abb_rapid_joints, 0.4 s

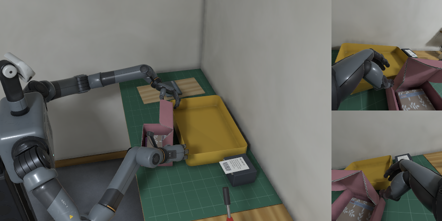R joints 20 45 -22 118 37 -53 83, 629 -126 922, 23 75 -62, 95 -30 0, 39, tips 16 19 123, 26 75 125, 6 75 125, -15 75 121. L joints 50 50 -30 70 106 -58 14, 713 186 921, -18 -77 -61, -98 22 1, 40, tips 16 -19 124, 26 -75 125, 6 -75 125, -15 -75 121. Torso joints 553. Base. Camera 265 -1124 1912, 25 77 -59, 95 -31 0
T_ROB_R: MoveAbsJ [20.3,44.8,-22.2,118.3,37.1,-52.6,82.5], vmax, fine, tool0;
T_ROB_R: g_MoveTo 38.9;
T_ROB_R: Set_thumb [16.4,19.3,123.3];
T_ROB_R: Set_index [26.1,74.9,125.0];
T_ROB_R: Set_middle [5.6,74.5,124.6];
T_ROB_R: Set_ring [-15.1,75.0,120.9];
T_ROB_L: MoveAbsJ [50.4,49.8,-29.8,69.7,106.2,-58.2,14.4], vmax, fine, tool0;
T_ROB_L: g_MoveTo 39.6;
T_ROB_L: Set_thumb [16.5,-19.0,123.6];
T_ROB_L: Set_index [26.1,-75.0,124.9];
T_ROB_L: Set_middle [5.6,-75.0,124.6];
T_ROB_L: Set_ring [-15.1,-74.7,120.6];
Set_torso [552.6];
Set_base [0.0,0.0,0.0];

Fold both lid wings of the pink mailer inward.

T_ROB_R: MoveAbsJ [22.4,38.0,-27.4,119.0,24.8,-57.5,90.2], vmax, fine, tool0;
T_ROB_R: g_MoveTo 37.4;
T_ROB_R: Set_thumb [16.9,20.2,123.7];
T_ROB_R: Set_index [26.1,72.8,124.9];
T_ROB_R: Set_middle [5.6,73.0,124.6];
T_ROB_R: Set_ring [-15.1,73.4,120.9];
T_ROB_L: MoveAbsJ [52.0,46.8,-30.6,69.3,105.9,-59.7,13.5], vmax, fine, tool0;
T_ROB_L: g_MoveTo 36.5;
T_ROB_L: Set_thumb [16.4,-21.1,123.6];
T_ROB_L: Set_index [26.1,-72.9,124.9];
T_ROB_L: Set_middle [5.6,-73.0,124.6];
T_ROB_L: Set_ring [-14.9,-73.7,120.5];
